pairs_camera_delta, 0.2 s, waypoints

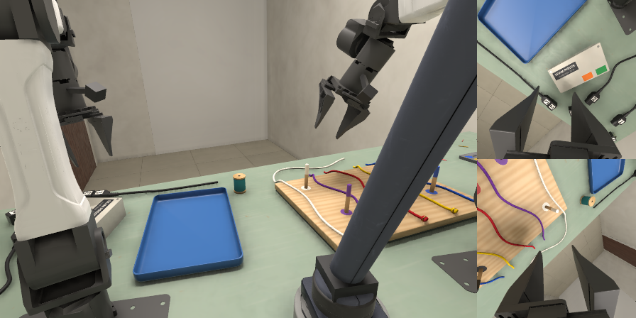R 206 -68 591, -42 73 54, -90 -42 -13, 54. L -284 -7 506, 16 93 32, -70 34 -63, 60. Camera 307, -5 -93 -36

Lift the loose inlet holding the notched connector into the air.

R: position x=-32 y=+2 z=-13 rotation rx=+3.2 ry=+0.1 rz=+6.4 | L: position x=-12 y=+0 z=+14 rotation rx=-1.1 ry=-7.1 rz=-3.3
